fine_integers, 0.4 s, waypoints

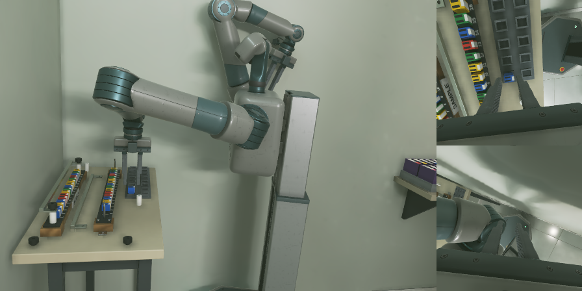R -7 -304 416, 33 -6 -94, -83 -50 -26, 30. L 480 135 61, 0 1 -100, -96 -28 0, 37. Base. Camera 106 1353 545, 5 -97 -25, -99 -8 9
-716,-30369,41624,-25735,15097,-4801,3045,47994,13532,6076,-25086,18861,77,3673,0,0,0

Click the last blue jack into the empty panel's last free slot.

-719,-30388,41618,-25733,15100,-4797,3045,48027,13535,3462,-25089,18881,50,3673,-11,-6,-3
